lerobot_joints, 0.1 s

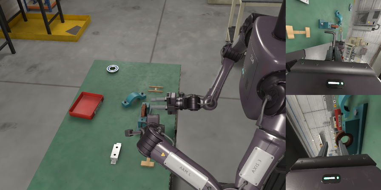R joints 9 43 -76 87 65 -8 -39, 497 -223 113, 100 2 -9, -9 8 -99, 36. L joints 26 39 -31 103 -68 -1 123, 462 36 240, 9 -81 -58, 2 -58 81, 6. Torso joints 911. Base. Camera 352 802 1076, 14 -74 -66, -99 -15 -4
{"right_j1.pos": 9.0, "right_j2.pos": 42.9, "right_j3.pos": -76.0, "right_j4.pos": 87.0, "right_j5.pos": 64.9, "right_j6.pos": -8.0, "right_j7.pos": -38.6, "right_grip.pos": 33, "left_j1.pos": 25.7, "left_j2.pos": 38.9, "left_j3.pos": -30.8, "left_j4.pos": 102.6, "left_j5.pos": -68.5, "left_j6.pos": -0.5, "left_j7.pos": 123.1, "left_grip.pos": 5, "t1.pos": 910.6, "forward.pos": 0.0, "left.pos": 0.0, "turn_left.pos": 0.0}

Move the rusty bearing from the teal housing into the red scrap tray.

{"right_j1.pos": 9.2, "right_j2.pos": 33.8, "right_j3.pos": -75.9, "right_j4.pos": 74.5, "right_j5.pos": 69.5, "right_j6.pos": -2.7, "right_j7.pos": -40.5, "right_grip.pos": 33, "left_j1.pos": 25.7, "left_j2.pos": 38.9, "left_j3.pos": -30.9, "left_j4.pos": 102.5, "left_j5.pos": -68.4, "left_j6.pos": -0.5, "left_j7.pos": 123.1, "left_grip.pos": 0, "t1.pos": 910.8, "forward.pos": 0.0, "left.pos": 0.1, "turn_left.pos": 0.0}
